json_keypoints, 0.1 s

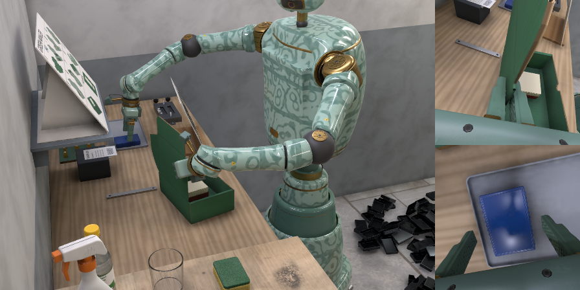R 606 -387 50, 18 -1 -98, -8 -100 -1, 92. L 567 199 180, 6 -84 -54, -100 -7 -1, 8. Base. Camera 964 1419 917, -34 -82 -46, -92 39 -2
{"right": {"points": [584.6, -386.3, 167.7, 610.4, -331.2, 50.0, 601.7, -443.3, 49.3]}, "left": {"points": [559.3, 299.2, 244.9, 553.1, 197.8, 179.6, 580.5, 199.7, 179.8]}, "base": [0.0, 0.0, 0.000]}

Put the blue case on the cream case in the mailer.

{"right": {"points": [586.4, -385.8, 149.9, 612.8, -334.7, 32.1, 604.6, -439.8, 31.9]}, "left": {"points": [559.1, 299.4, 245.1, 552.7, 197.9, 179.9, 580.6, 199.9, 180.0]}, "base": [0.0, 0.1, 0.000]}
